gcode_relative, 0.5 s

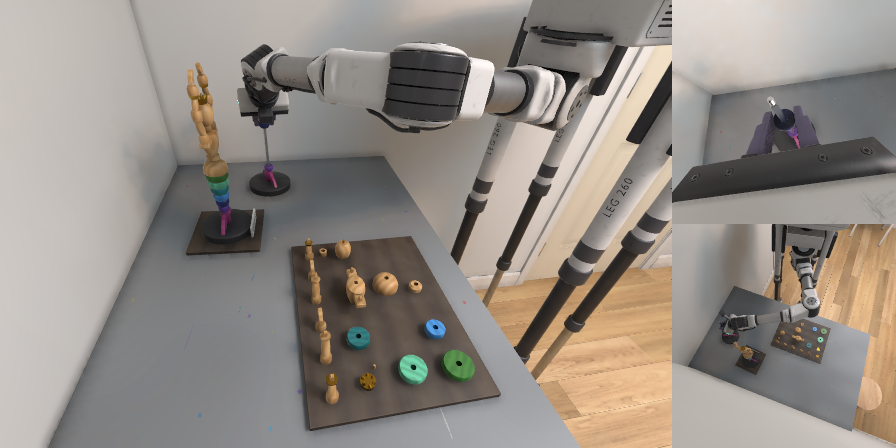R 678 -430 199, -12 -70 -70, -99 17 1, 28. Base. Camera 867 400 495, -35 -72 -60, -91 42 3

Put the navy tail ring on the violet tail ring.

G91 G1 X-0.4 Y0.3 Z-90.1 A0.0 B0.0 C0.0 S22.0
